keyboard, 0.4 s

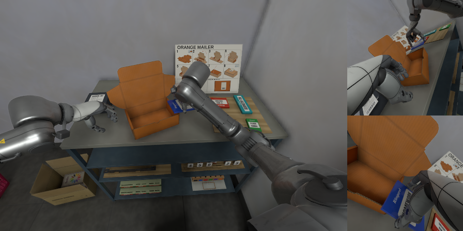R 27 453 554, 1 100 0, -36 0 93, 62, tips 10 -2 134, 16 104 137, 7 48 68, -11 47 60. L -261 426 394, 15 97 21, -56 26 -78, 40, tips 14 -23 134, 25 -79 135, 6 -79 136, -12 -79 131. Base. Head -19 44. Camera 1409, 0 69 72, 100 0 0

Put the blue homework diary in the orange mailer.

R> a80 f5 s11 q2 x15 thumb -1 0 0 L> x1
